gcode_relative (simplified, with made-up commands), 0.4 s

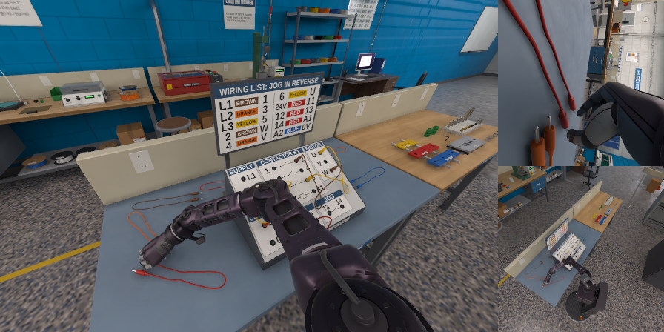R 559 -45 31, 64 36 -68, -45 89 5, 14, tips 12 21 104, 13 57 105, 6 36 62, -8 34 55, -18 33 49. Base. Head -43 35. Camera 115 -63 608, 60 -56 -58, -69 -73 0

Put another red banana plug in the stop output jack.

G91 G1 X0.2 Y-0.1 Z-19.0 A0.0 B0.1 C0.2 S9.0
M100 (thumb) -0.2 0.1 0.6
M100 (index) -0.4 -0.9 -0.4
M100 (ring) 0.5 -0.1 0.6
